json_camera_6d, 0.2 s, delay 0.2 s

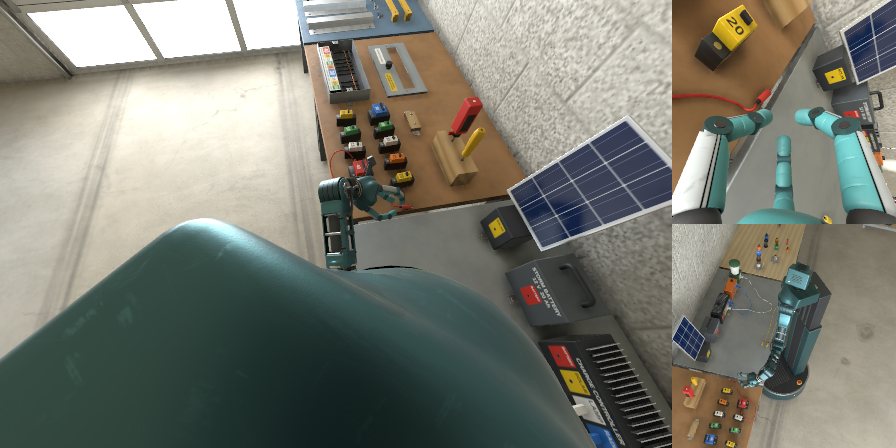R 175 -60 750, 85 24 47, 25 60 -76, 32, tips 0 -24 152, 21 12 152, -21 12 153. Base. Head 41 64. Camera 720, 0 -44 -90
{"arm": {"position": [0.175, -0.060, 0.750], "rotation": [0.468, -0.764, -0.445, 0.254, 0.598, -0.760], "gripper": 0.032, "thumb": [0.000, -0.024, 0.152], "index": [0.021, 0.012, 0.152], "middle": [-0.021, 0.012, 0.153]}, "base": [0.000, 0.000, 0.000], "head": [0.723, 1.120]}

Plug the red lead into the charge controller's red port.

{"arm": {"position": [0.197, -0.069, 0.774], "rotation": [0.457, -0.772, -0.441, 0.271, 0.593, -0.758], "gripper": 0.024, "thumb": [0.000, -0.021, 0.152], "index": [0.016, 0.009, 0.151], "middle": [-0.015, 0.009, 0.151]}, "base": [0.000, 0.000, 0.000], "head": [0.722, 1.120]}
